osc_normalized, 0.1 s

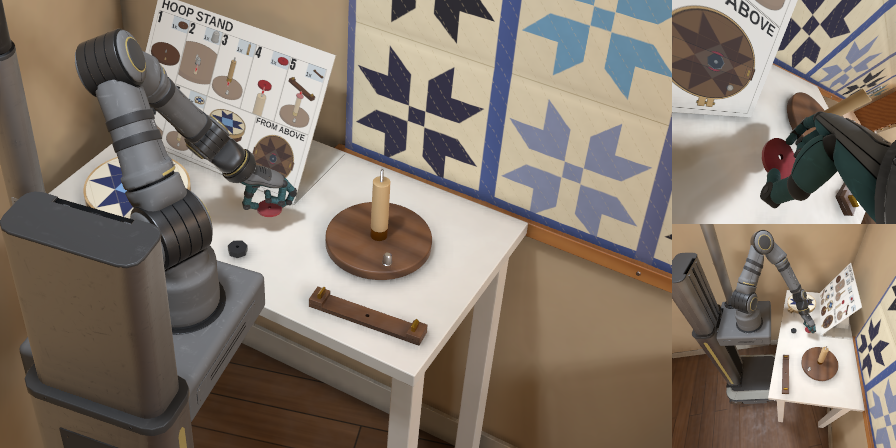R 404 -1 50, 0 0 -100, 50 -87 0, 25, tips 14 14 91, 13 65 92, 6 37 55. Base. Camera -1040 -696 1425, 70 27 -66, 37 -93 1

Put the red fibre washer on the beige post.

[0.014, -0.095, 0.127, -0.002, 0.001, -0.027, 0.76, 0.000, 0.007, 0.001, 0.000, 0.000, 0.000, 0.000, 0.006, -0.015, 0.000, 0.000, 0.000]
